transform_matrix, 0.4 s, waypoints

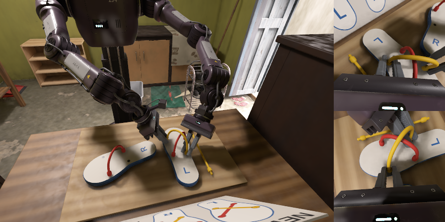R 620 142 45, 16 55 -82, 96 -28 0, 13. L 696 200 45, 44 -56 -71, -78 -63 2, 13. Camera 1031 9 511, -75 25 -61, 29 96 3
right matrix: 0.232 0.959 0.163 0.620 0.789 -0.283 0.545 0.142 0.569 0.002 -0.822 0.045; gripper: 0.013
left matrix: 0.454 -0.776 0.438 0.696 -0.542 -0.630 -0.556 0.200 0.708 0.015 -0.706 0.045; gripper: 0.013

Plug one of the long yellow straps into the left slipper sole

right matrix: 0.241 0.958 0.153 0.620 0.799 -0.286 0.530 0.141 0.552 -0.005 -0.834 0.043; gripper: 0.000
left matrix: 0.466 -0.777 0.425 0.697 -0.546 -0.630 -0.552 0.199 0.696 0.025 -0.717 0.042; gripper: 0.000
